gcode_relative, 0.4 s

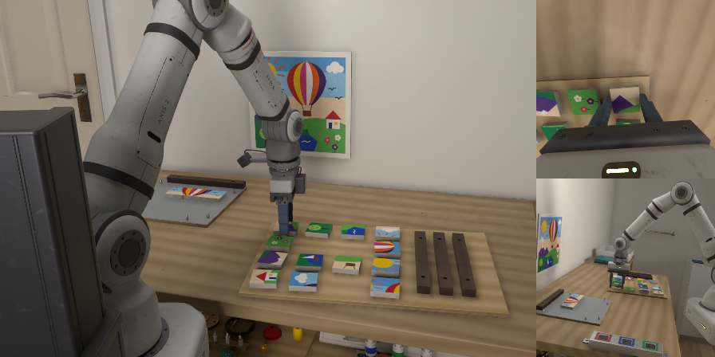R 502 -239 26, 0 0 -100, 100 -9 0, 50. Base. Camera -669 -313 561, 94 9 -34, 8 -100 -4

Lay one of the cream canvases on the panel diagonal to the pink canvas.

G91 G1 X0.3 Y0.0 Z7.9 A0.0 B0.0 C0.0 S43.0
